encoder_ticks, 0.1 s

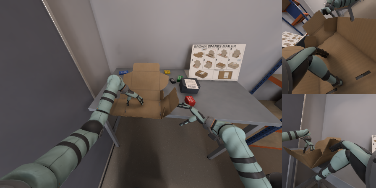R joints 25 27 -8 106 100 -53 4, 516 -86 71, 5 84 -54, 79 30 54, 81, tips 13 -10 103, 17 89 104, 3 90 106. L joints 57 21 6 65 102 -127 -14, 591 188 14, -12 -7 -99, -24 97 -4, 81, tips 13 8 103, 18 -89 104, 4 -89 106. Torso joints 190. Base. Head 14 31. Camera 181 21 496, 72 21 -66, 24 -97 -5
2329,2350,1954,3249,3184,1448,2095,81,13,-10,103,17,89,104,3,90,106,2692,2283,2120,2785,3207,598,1886,81,13,8,103,18,-89,104,4,-89,106,190,0,0,2048,2206,2399

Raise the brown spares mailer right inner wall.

2311,2284,1939,3300,3029,1507,2070,81,13,-10,103,18,89,104,4,89,105,2692,2281,2116,2772,3197,598,1880,69,14,6,103,18,-90,105,4,-83,107,190,0,0,2048,2206,2399
